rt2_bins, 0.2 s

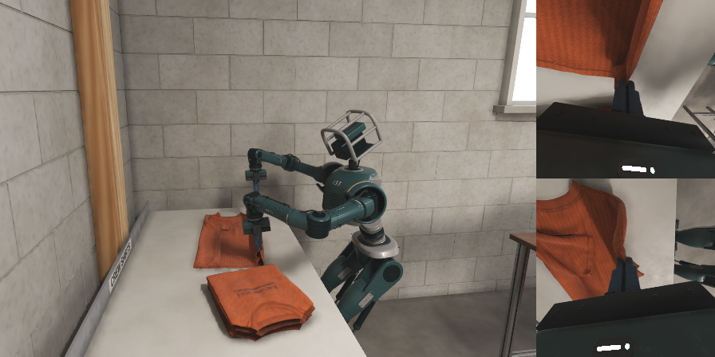R 444 -298 981, -4 1 -100, -100 2 4, 3. L 491 198 882, -13 0 -99, -99 6 13, 2. Base. Camera 670 1663 1527, -14 -96 -23, -99 14 0

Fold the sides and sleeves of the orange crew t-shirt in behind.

0 143 124 125 127 127 121 254 133 128 127 129 132 128 255 128 128 128
